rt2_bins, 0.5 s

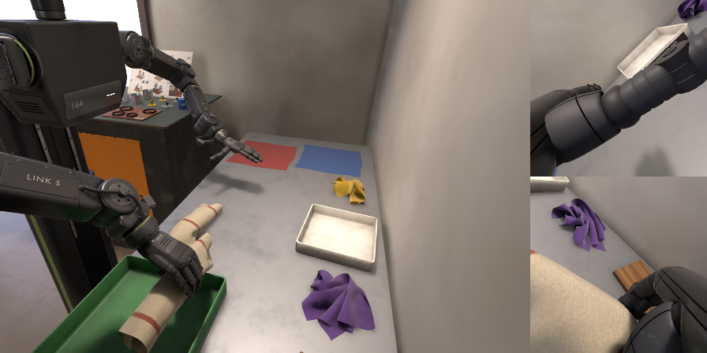R 508 -285 927, 9 0 -100, 100 0 9, 52, tips 15 -4 104, 17 61 106, 3 60 106, -11 60 103, -23 74 92. L 426 279 892, 31 -6 -95, -94 16 -31, 81, tips 102 -1 26, 23 -121 81, 4 -129 85, -14 -120 84, -32 -103 72. Base. Camera 755 -643 1383, -22 85 -48, 97 26 3

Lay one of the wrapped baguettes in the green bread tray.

0 123 79 113 128 128 128 138 128 128 128 128 128 128 128 128 128 128 128 128 128 128 128 128 128 128 128 128 128 0 128 128 128 128 128 128 128 128 128 128 128 128 128 128 128 128 128 128
